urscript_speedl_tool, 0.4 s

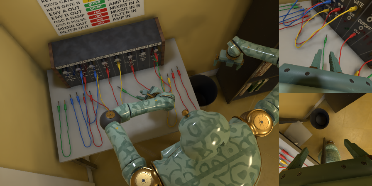R 403 1302 654, 1 100 0, 97 -1 -24, 110. L -68 1309 495, -63 65 42, 55 -2 84, 23. Base. Camera 2227, -5 93 36, 100 6 0

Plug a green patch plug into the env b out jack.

speedl(in_tool([0.000, 0.000, 0.000, 0.00, 0.00, 0.00]), a=5) # right
rq_move(0) # right
speedl(in_tool([-0.002, -0.004, 0.011, 0.00, 0.00, 0.00]), a=5) # left
rq_move(201) # left
set_base([0.000, 0.000, 0.000])
